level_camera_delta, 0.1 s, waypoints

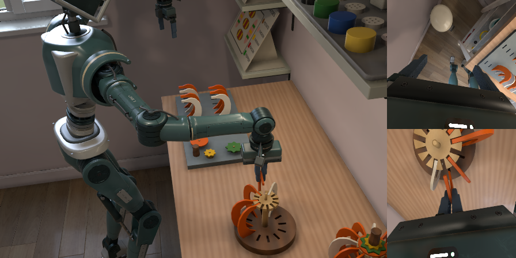R 140 902 970, 0 100 0, -100 0 -4, 5. L -175 796 1869, 0 100 0, 52 0 -86, 110. Base. Camera 1902, -4 59 81, 100 7 0

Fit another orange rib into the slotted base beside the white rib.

R500502490500499501495 L500501500 B500500500
